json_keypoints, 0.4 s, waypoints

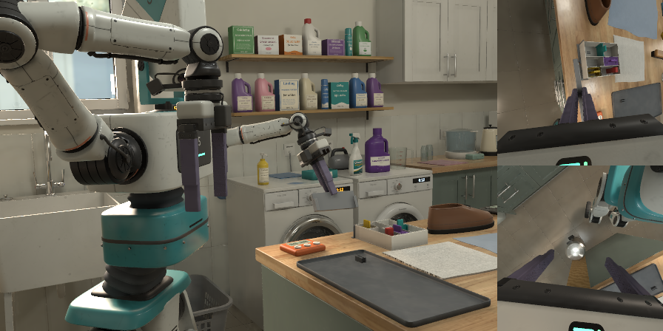R 269 -258 1132, 0 0 -100, 0 100 0, 128. L 399 538 1004, 42 -17 -89, 61 -67 42, 11. Base. Camera 568 -1042 1279, -27 96 -11, 96 27 -4
{"right": {"points": [268.5, -257.7, 1251.9, 268.6, -331.6, 1131.8, 268.6, -183.6, 1131.9]}, "left": {"points": [348.7, 558.8, 1110.7, 408.3, 527.8, 1010.1, 389.3, 548.5, 997.3]}, "base": [0.0, 0.0, 0.000]}

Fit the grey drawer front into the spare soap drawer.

{"right": {"points": [268.6, -257.6, 1252.0, 268.6, -331.4, 1131.9, 268.7, -183.4, 1132.1]}, "left": {"points": [406.7, 537.8, 1141.1, 441.6, 541.5, 1025.9, 428.4, 556.4, 1024.2]}}
